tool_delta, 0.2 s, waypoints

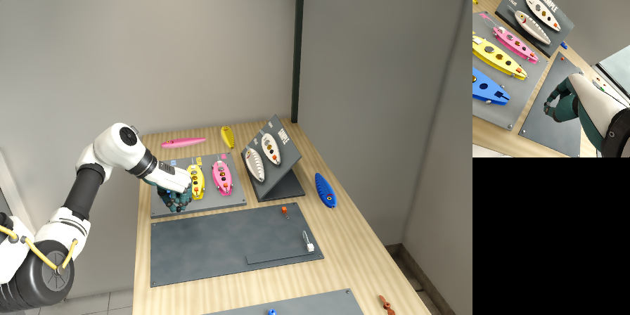R -162 589 724, 0 100 -1, 98 0 18, 1, tips 15 34 124, 16 57 126, 6 45 65, -10 42 57, -22 41 52. Base. Camera 646, -2 53 85, 100 4 0

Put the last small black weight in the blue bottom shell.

R555490500500501501499t501508498i501492498m500500500r500500500l501499500 B500500501
